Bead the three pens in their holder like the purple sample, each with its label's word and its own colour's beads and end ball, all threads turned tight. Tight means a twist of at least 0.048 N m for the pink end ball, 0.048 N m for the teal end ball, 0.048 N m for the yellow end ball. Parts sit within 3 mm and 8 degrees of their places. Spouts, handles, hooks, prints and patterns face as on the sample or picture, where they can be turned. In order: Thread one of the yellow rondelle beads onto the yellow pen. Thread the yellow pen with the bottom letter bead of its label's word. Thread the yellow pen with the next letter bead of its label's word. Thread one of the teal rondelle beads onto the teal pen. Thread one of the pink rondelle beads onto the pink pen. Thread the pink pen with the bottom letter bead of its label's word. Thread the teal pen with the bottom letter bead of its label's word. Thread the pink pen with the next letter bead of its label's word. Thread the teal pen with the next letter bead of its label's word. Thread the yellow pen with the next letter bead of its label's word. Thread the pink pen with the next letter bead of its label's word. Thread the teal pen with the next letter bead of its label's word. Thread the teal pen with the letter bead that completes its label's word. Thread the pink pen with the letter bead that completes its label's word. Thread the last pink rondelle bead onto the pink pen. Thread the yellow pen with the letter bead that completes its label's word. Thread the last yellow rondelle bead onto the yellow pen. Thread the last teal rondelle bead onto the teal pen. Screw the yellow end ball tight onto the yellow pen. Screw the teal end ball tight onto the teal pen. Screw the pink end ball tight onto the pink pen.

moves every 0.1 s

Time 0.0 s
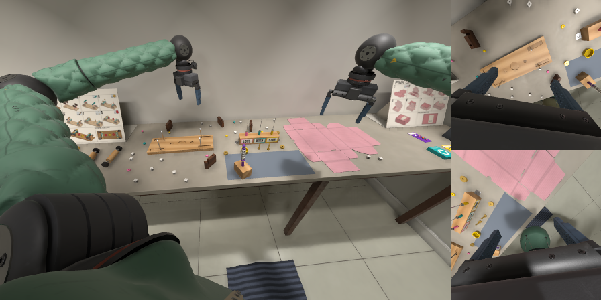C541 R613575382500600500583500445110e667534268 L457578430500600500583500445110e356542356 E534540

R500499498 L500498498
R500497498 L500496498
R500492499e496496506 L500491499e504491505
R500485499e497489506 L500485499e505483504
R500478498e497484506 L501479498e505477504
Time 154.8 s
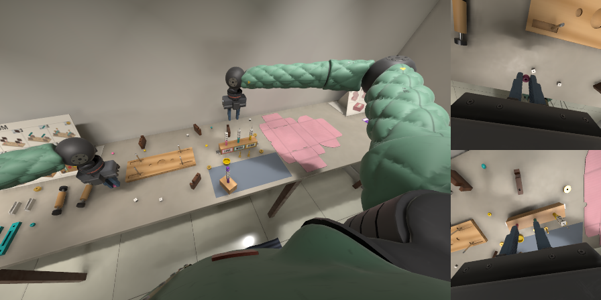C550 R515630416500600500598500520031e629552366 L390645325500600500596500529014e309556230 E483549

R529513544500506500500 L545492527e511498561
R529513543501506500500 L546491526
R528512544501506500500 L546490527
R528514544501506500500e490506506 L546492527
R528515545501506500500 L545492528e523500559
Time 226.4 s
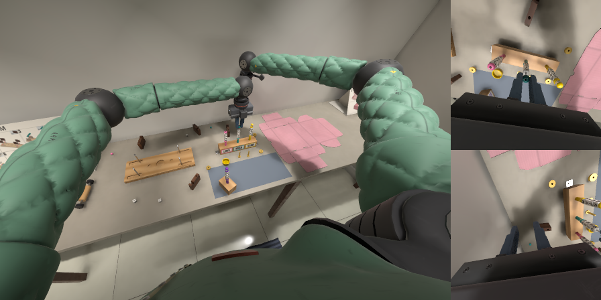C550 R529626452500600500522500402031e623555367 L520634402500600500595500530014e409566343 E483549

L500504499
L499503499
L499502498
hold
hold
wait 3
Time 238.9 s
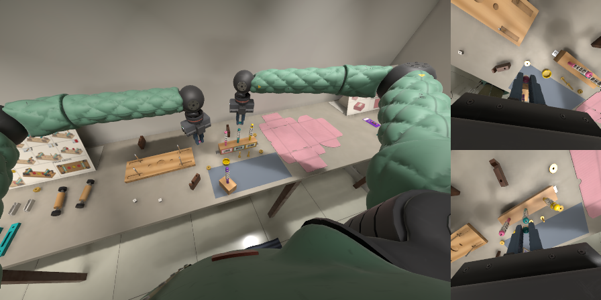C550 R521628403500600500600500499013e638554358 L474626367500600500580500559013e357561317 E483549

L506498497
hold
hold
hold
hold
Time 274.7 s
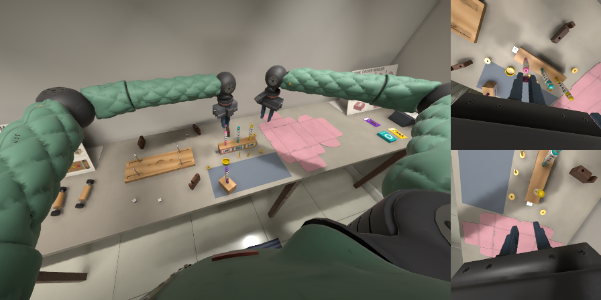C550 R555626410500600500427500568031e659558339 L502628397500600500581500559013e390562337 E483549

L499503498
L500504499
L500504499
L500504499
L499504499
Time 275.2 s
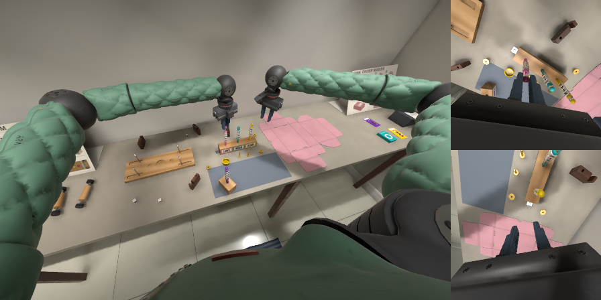C550 R555626410500600500427500568031e659558339 L502631397500600500581500559013e390564337 E483549

L499505499
L500505498
L500504498
L499503499
L499502499
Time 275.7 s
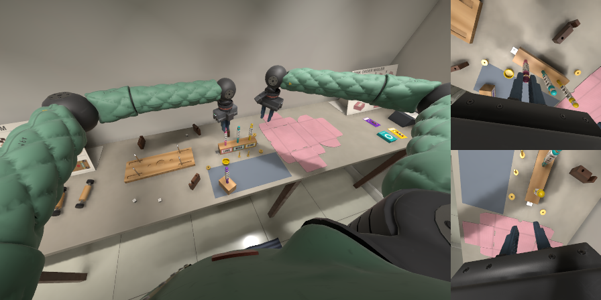C550 R555626410500600500427500568031e659558339 L502634397500600500581500559013e391566337 E483549

L500501499
L500500499
L499500498
L499501498
hold
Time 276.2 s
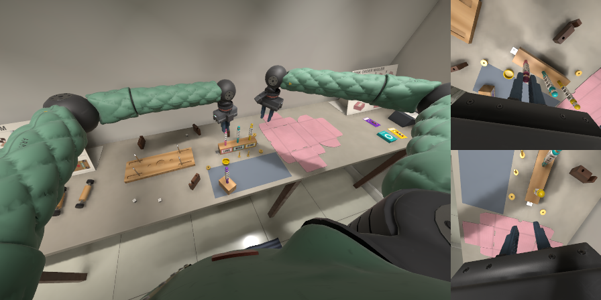C550 R555626410500600500427500568031e659558339 L502635397500600500581500559013e391567337 E483549

L500500499
L500500499
L499498499
hold
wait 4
L500499499501522500500
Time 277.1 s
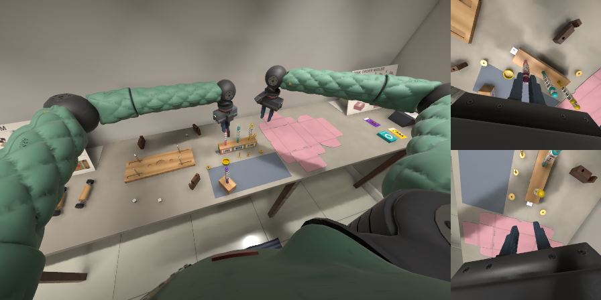C550 R555626410500600500427500568031e659558338 L502635397500600500581500559013e391567337 E483549

L500499499501543501500
L499499498500550501500e507498503
L499499498500552500500
L499499498500552500500e504496502
L499499498500551501500
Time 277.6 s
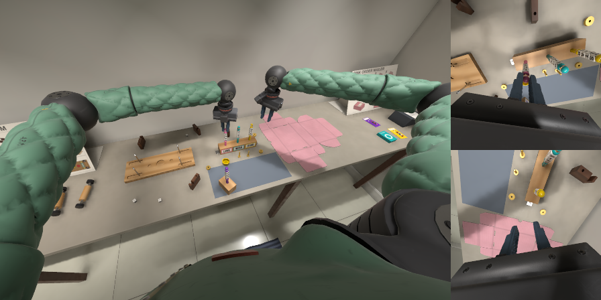C550 R555626410500600500427500568031e659558339 L502635397500600500596500472013e391564337 E483549

L499499498500551501500
L499499498500552500500e505499502
L499499499500550500500
L499499499500550500500
L500499499500552501500e508501503
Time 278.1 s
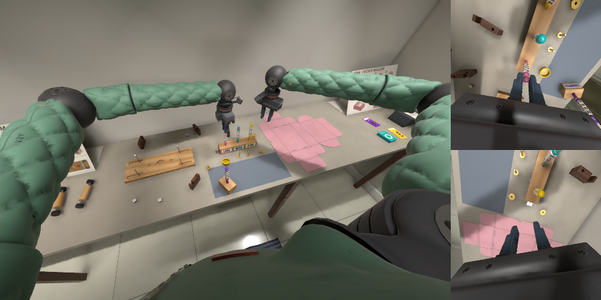C550 R555626410500600500427500568031e659558339 L502635397500600500532500405013e391562338 E483549

L500499499500551501500
L500499499500552500500e507499503
L499499499500551500500
L499499499501551500500
L499499499500551500500e505499502
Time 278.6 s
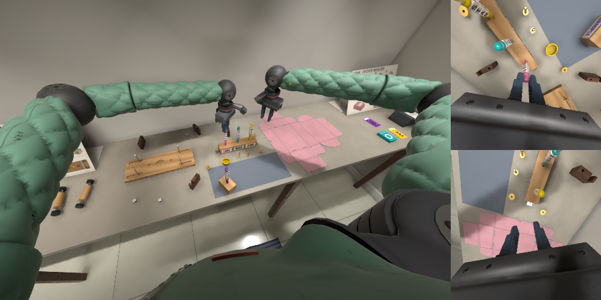C550 R555626410500600500427500568031e659558339 L502635397500600500439500421013e391560338 E483549

L499499499500551500500
L500499499500551500500
L500499498500551500500e506503502
L500499498501551500500
L500499499501551500500e505499502
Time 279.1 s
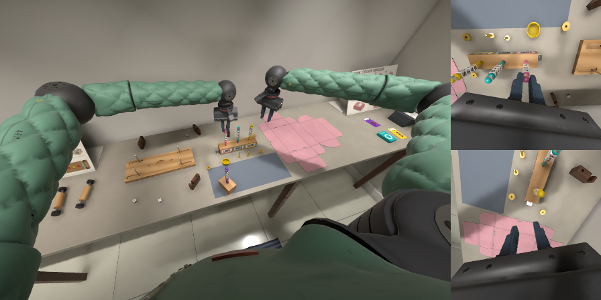C550 R555627410500600500427500568031e659559339 L502636397500600500400500505013e392559338 E483549

L499499499500552500500
L499499499500551500500
L499499499500547500500e506504502
L499499498500529500500
L499499498500510500500
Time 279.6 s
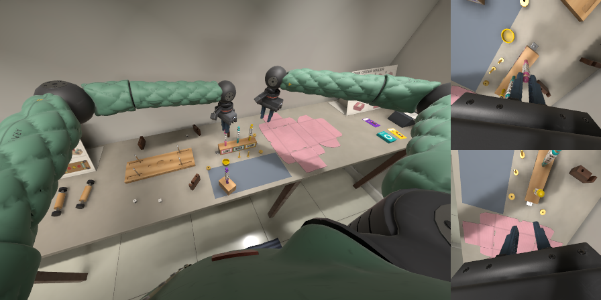C550 R555627410500600500427500568031e659559339 L502636397500600500437500578013e392558338 E483549

hold
hold
L500499499500477500510
L500499499500454500508e506506502
L499499499500446500500
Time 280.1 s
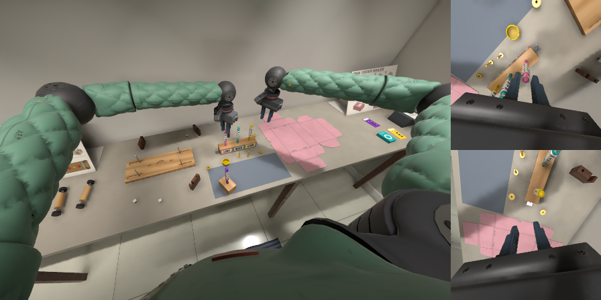C550 R555627410500600500427500568031e659559339 L502637397500600500415500553023e392559338 E483549

L499498499501446500500e505503502
L499498498500446500500
L499497498500445500500
L499498499500446500500e506507502
L500499499500445500500
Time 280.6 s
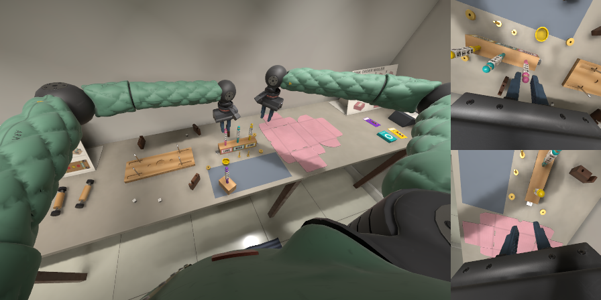C550 R555626410500600500427500568031e659558338 L502635397500600500411500455021e391559338 E483549

L500498499500445500500e506506502
L500499498500446500500
L499498498501446500500e506507502
L499499499501446500500
L499499499500446499500e506508502
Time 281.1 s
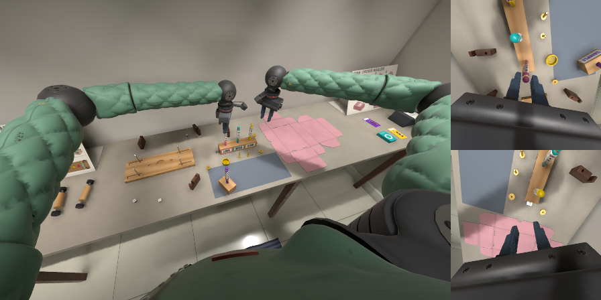C550 R555627410500600500427500568031e659558338 L502636397499600501494501400021e391562338 E483549

L499499498500446499500
L499498499500446500500e506506502
L500499499500447500500
L500498499500445500500
L500498498500446500500e505509501
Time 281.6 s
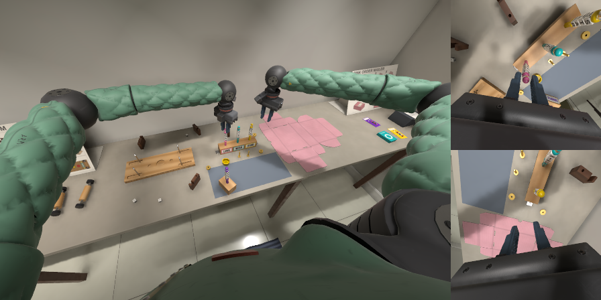C550 R555626410500600500427500568031e659558339 L502636397500600500583500445021e391564338 E483549

L499498498500446500500
L499499498501447500500e504506501
L499499499501446499500
L500498499500445499500e505509501
L499499499500445500500
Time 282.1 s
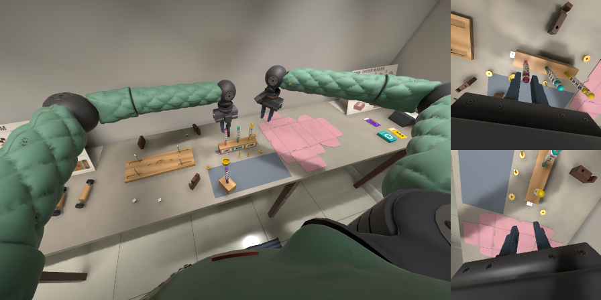C550 R555626410500600500427500568031e659558339 L502636397500600500590500544021e391566337 E483549

L500498499500446500500e505508501
L500498498500446499500
L499498498501445500500
L499499498500445500500e506510501
L500499499500453500487
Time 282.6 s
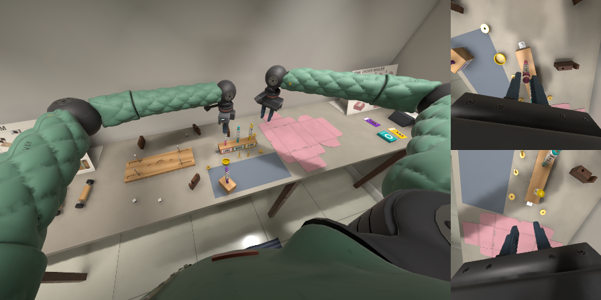C550 R555626410500600500427500568031e659558338 L502636397500600500509500600021e391570337 E483549

L500498499501491500500
L500498499500532500500e505499502
L499498499500551500500
L499498499500554500500e506496503
L499498499500554500494
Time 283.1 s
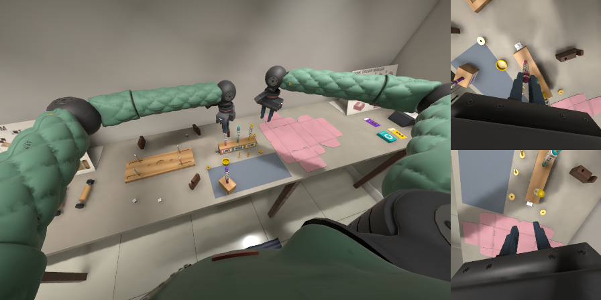C550 R555627410500600500427500568031e659558339 L502636397500600500553500585013e391568337 E483549

L499498499500556500500e506496503
L499498498500554500500
L500498498500555500500e506496503
L500498499501555500500
L499498499500555500500
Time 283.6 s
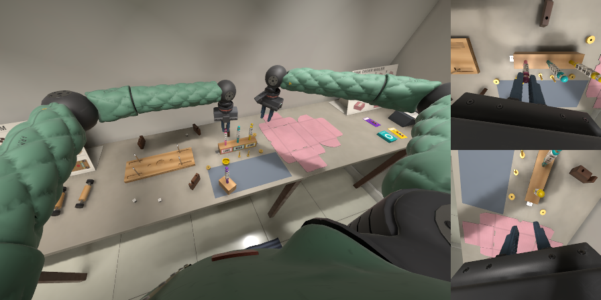C550 R555626410500600500427500568031e659558338 L502635397500600500600500496013e391565337 E483549

L499498499500554501500e507497503
L499498499500553500500
L499498498500553500500e507499503
L499498499501555500500
L500498499501555500500e507498503
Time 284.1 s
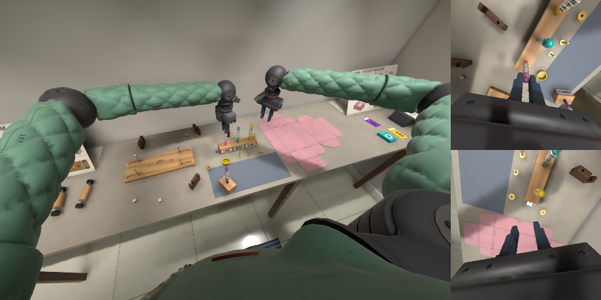C550 R555626410500600500427500568031e659558339 L502636397500600500548500412013e391563338 E483549

L500498499500555501500
L499498499500554501500e507498503
L499498499500555500500
L499498499500555500500e505500502
L499498499501554500500
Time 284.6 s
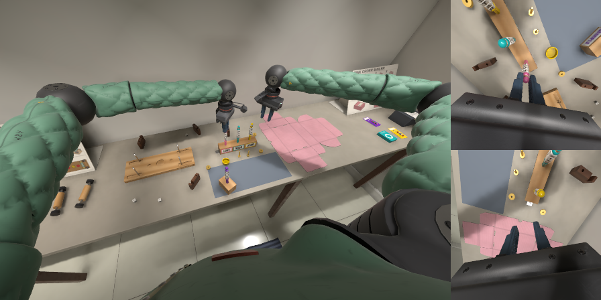C550 R555626410500600500427500568031e659558338 L502635397499600500449499414013e392559338 E483549

L500498498501555500500e505500502
L500498498500556500500
L500498499500554500500e506503502
L499498499500554500500
L499498499500554500500e505499502
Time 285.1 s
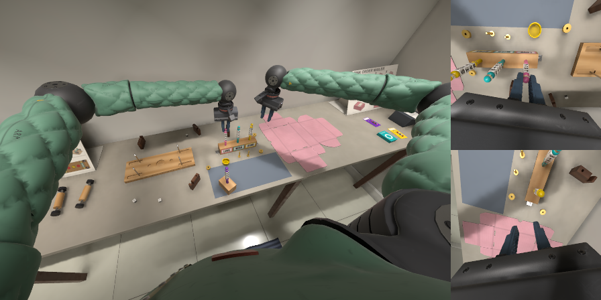C550 R555626410500600500427500568031e659558338 L502636397499600500400499502013e392559338 E483549

L499499499500554500500
L499498499500555500500
L499498499500551500500e506503502
L499498498500532500500
L500499498501511500500
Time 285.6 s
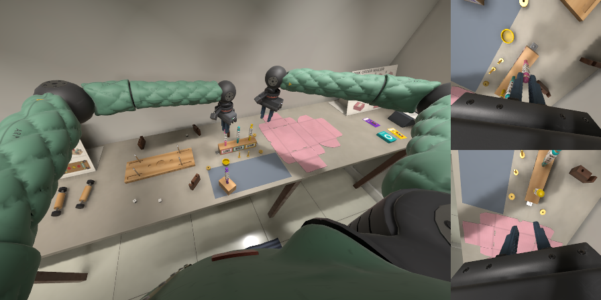C550 R555627410500600500427500568031e659559338 L502636397500600500438500578013e392558338 E483549

hold
L499498499500500500500
hold
L499498499500500500510
L499498499500486500508
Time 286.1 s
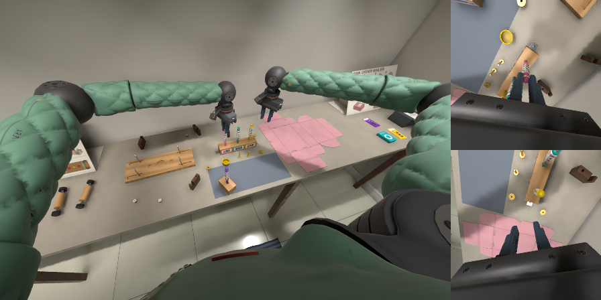C550 R555627410500600500427500568031e659559338 L502636397500600500439500579013e392558338 E483549

L500498499500463500500e506505502
L499498498500449500500
L499498498500447500500e505505502
L499499499500445500500
L499498499501446500500e505505502
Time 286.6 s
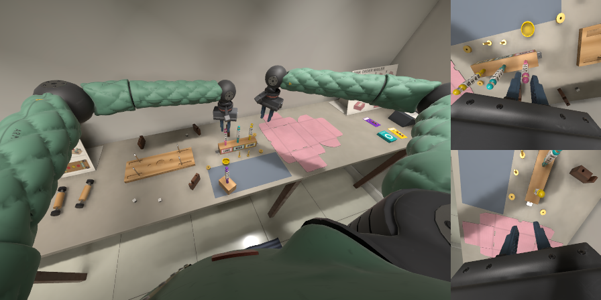C550 R555626410500600500427500568031e659558339 L502635397500600500400500504021e392558338 E483549

L499498499501445500500
L499498499500445500500
L500499499500445500500e507508502
L500499499500445500500
L500498498500446500500e506505502
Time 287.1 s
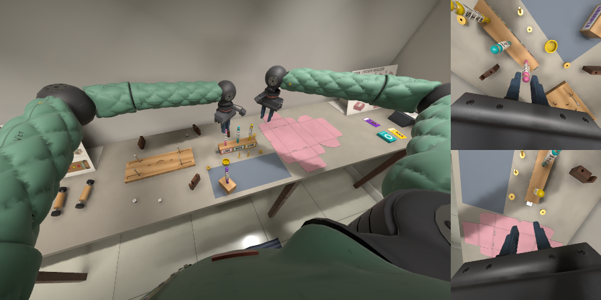C550 R555627410500600500427500568031e659559338 L502636397500600500446500416021e392561338 E483549

L499499498500445500500
L499498499500445500500e506507502
L499499499500445500500
L499499498501446500500e504507501
L500499498501446500500
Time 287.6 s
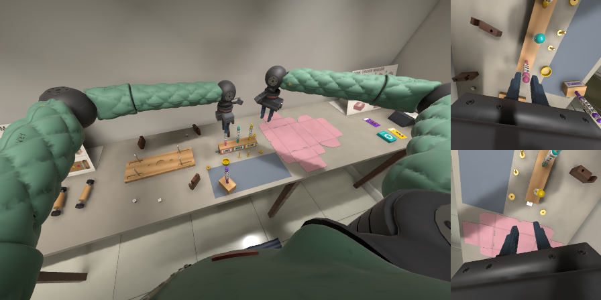C550 R555627410500600500427500568031e659558338 L502636397499600500545500411021e391562338 E483549

L500497499500445499500e504507501
L500498499500446499500
L499498499500445500500e506506502
L499499498500446500500
L499498499500446500500
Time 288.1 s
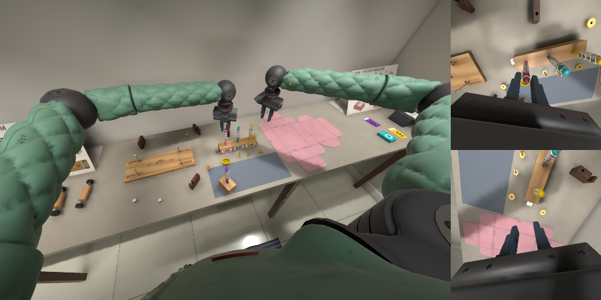C550 R555626410500600500427500568031e659558338 L502635397500600500600500494021e391564337 E483549

L500498499500446500500e505509501
L500499498500445500500
L500499498501445500500e505508501
L499499499501445500500
L499497499500445500500e505508501
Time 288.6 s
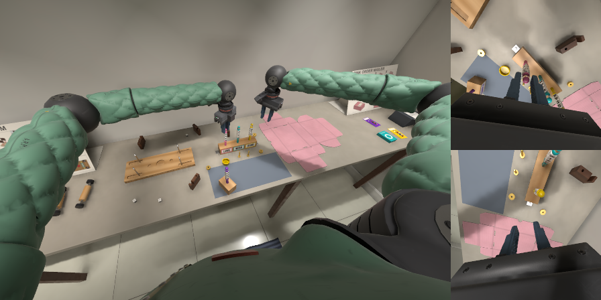C550 R555626410500600500427500568031e659558338 L502636397499600500556500583021e391567337 E483549

L499498498500445499500
L500498499501446500488
L500499499500475500500e507506502
L500499498500519500500
L499498498500546500500e504496502
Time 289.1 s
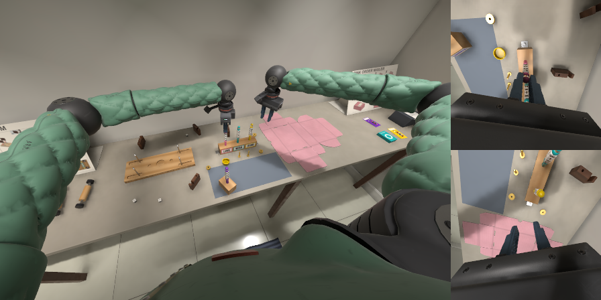C550 R555626410500600500427500568031e659558338 L502636397500600500507500600013e391569337 E483549

L499498498500554500494
L499498499500555500500e506496503
L499498499500555500500
L499498499500555500500
L499498499500554500500e507498503
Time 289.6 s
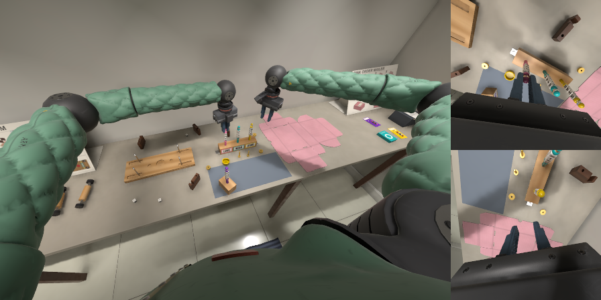C550 R555626410500600500427500568031e659558339 L502635397500600500590500544013e391566337 E483549

L499498499500554500500
L499498499500555501500e507497503
L499499498500554501500
L500499498500554500500e507498503
L499499499500556500500
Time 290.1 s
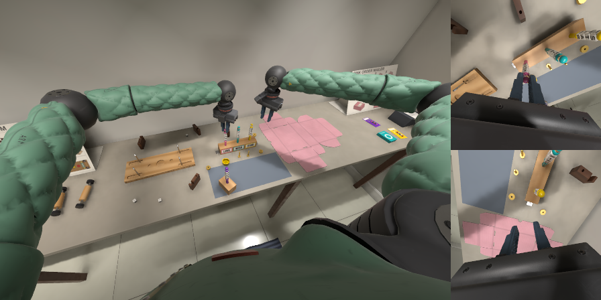C550 R555627410500600500427500568031e659558339 L502636397500600500584500445013e391563338 E483549

L499498499501554500500e507499503
L499498499501554500500
L499498499500555500500e507500503
L499499499500555501500
L500499499501554501500e507498503
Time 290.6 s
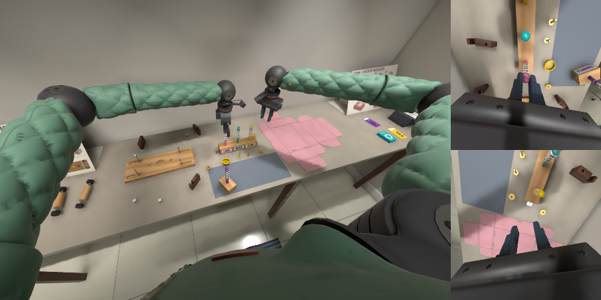C550 R555626410500600500427500568031e659558339 L502636397500600500496500400013e391561338 E483549

L499498498501555500500
L499498498500555500500
L499498499500555500500e506501502
L500498499500555500500
L500498499500554500500e507500503
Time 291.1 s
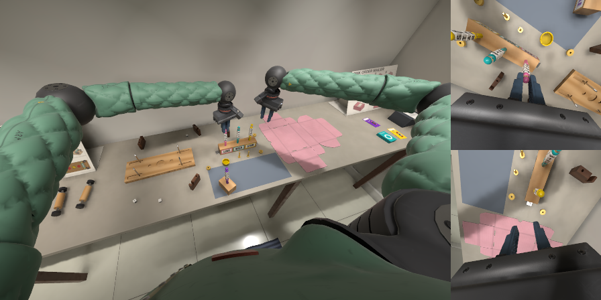C550 R555627410500600500427500568031e659559338 L502637397500600500412500453013e391560338 E483549

L499499498500555500500
L499498499500555500500e505500502
L499498499500555500500
L499499499500554500500
L499499498501553500500e505501502
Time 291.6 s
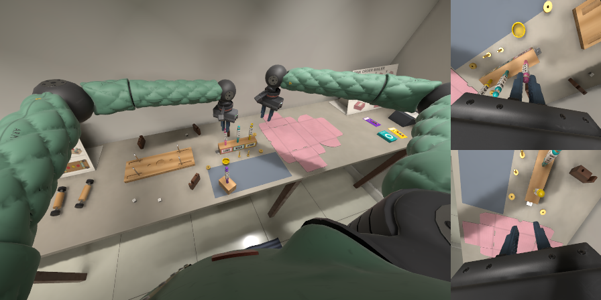C550 R555626410500600500427500568031e659558338 L502635397500600500415500552013e392558338 E483549

L499499498501541500500
L499498499500518500500
hold
hold
L500498499500496500510
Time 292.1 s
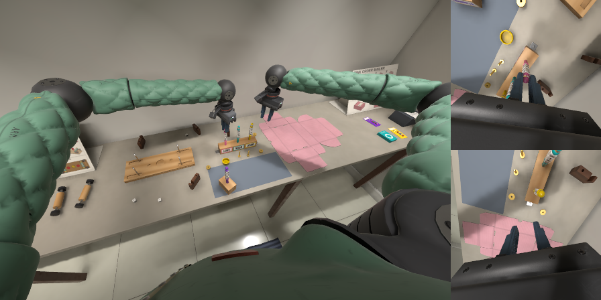C550 R555626410500600500427500568031e659558339 L502635397500600500439500580013e392557338 E483549

L499498499501477500508
L499498498501456501500e506506502
L499499498500448500500e506505502
L500499498500446500500
L500499498500445500500e506508502
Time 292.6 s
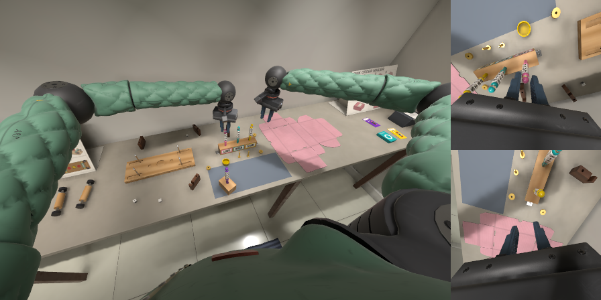C550 R555627410500600500427500568031e659559339 L502636397500600500401500515021e391559338 E483549

L500499499500446500500
L500498499501446500500e506506502
L500498498501445500500
L499498498500445500500e505504502
L499499499500446500500
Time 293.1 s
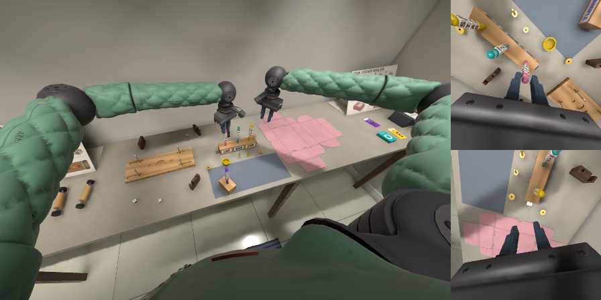C550 R555626410500600500427500568031e659558339 L502636397500600500437500422021e391559338 E483549

L500497499500446500500
L500497499500445499500e504506501
L499499499500445500500
L499499499500445500500
L499499498500444500500e504508501
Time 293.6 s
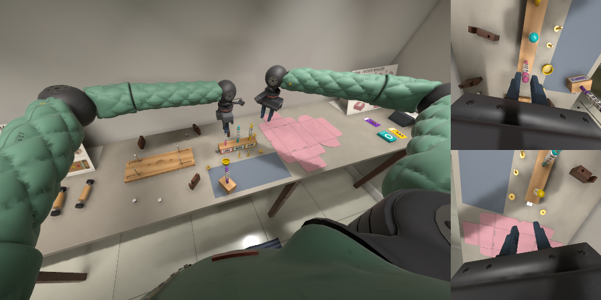C550 R555626410500600500427500568031e659558339 L502635397500600500534500406021e391562338 E483549

L499499498500445500500
L500498499501446500500
L500499499501446500500e505509501
L499498499500446500500
L499498498500446499500e504507501
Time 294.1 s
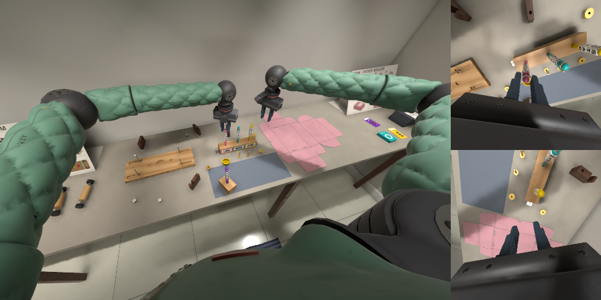C550 R555626410500600500427500568031e659558338 L502636397499600500598501482021e391564338 E483549

L499499498500444499500
L499498499500445500500
L500499499500446500500e507508502
L500499499501445500500
L500498499501445500500
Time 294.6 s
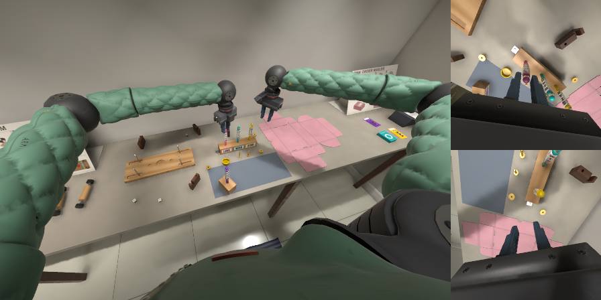C550 R555626410500600500427500568031e659558338 L502636397500600500565500576021e391567337 E483549

L500498498500453500488e505508501
L499498498500492500500
L499498498500533500500
L499499499500550500500e505498502
L499499499500555500500
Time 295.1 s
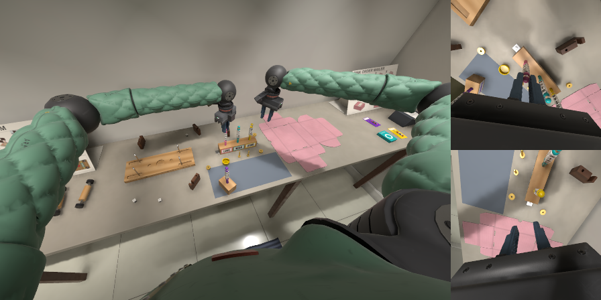C550 R555626410500600500427500568031e659558338 L502636397500600500569500572013e391567337 E483549

L500498499500554500500e507498503
L500498499500555500500
L499499499500554500500e506496503
L499499498500555500500
L499499498500555500500
